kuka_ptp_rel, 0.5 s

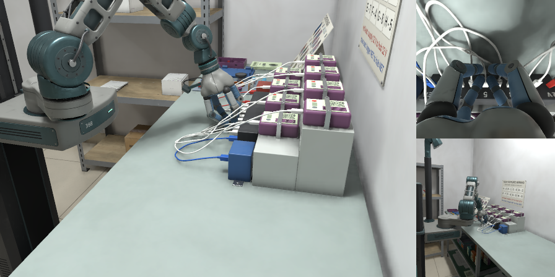R joints 38 -97 36 105 21 25 0, 516 220 842, 39 1 -92, 62 73 28, 17, tips 0 -20 158, 21 0 158, 0 15 156, -15 0 156. Torso joints 574. Base. Camera 743 -795 1276, -26 86 -44, 96 28 -1

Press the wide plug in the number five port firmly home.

PTP_REL {A1 0.10, A2 -0.73, A3 -0.38, A4 0.70, A5 0.15, A6 -0.13, A7 0.63}
GRIP(27.0)
SET_middle({middle_x 0.0, middle_y 5.5, middle_z -0.9})
SET_ring({ring_x -7.9, ring_y 0.0, ring_z -0.6})
